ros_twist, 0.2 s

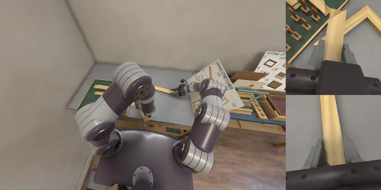R 562 -174 24, 16 75 -64, 98 -21 0, 40. L 377 98 115, 62 37 -69, 50 -86 -1, 40. Base. Camera 13 10 735, 55 9 -83, 15 -99 0

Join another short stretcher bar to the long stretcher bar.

right_twist: {linear: {x: 0.000, y: 0.000, z: 0.000}, angular: {x: 0.00, y: 0.00, z: 0.00}}
right_gripper: {position: 0.029}
left_twist: {linear: {x: 0.004, y: -0.265, z: -0.001}, angular: {x: 0.01, y: -0.01, z: -0.71}}
left_gripper: {position: 0.030}
cmd_vel: {linear: {x: 0.000, y: 0.000}, angular: {z: 0.00}}
